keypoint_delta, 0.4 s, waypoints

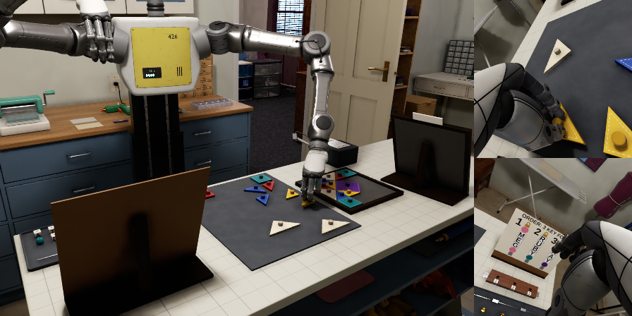R -337 106 1020, 0 100 0, 39 0 -92, 104, tips 9 -10 133, 25 112 135, 7 113 135, -11 113 131. L 236 564 1148, 0 100 0, 29 0 96, 6, tips 17 -40 134, 26 -63 136, 6 -61 135, -11 -43 65. Base. Camera 1423, 0 35 94, 100 0 0

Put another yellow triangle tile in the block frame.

R499500501501500499501499499 L523475525493499494504499504t500492498i499505499m500503498r500499497
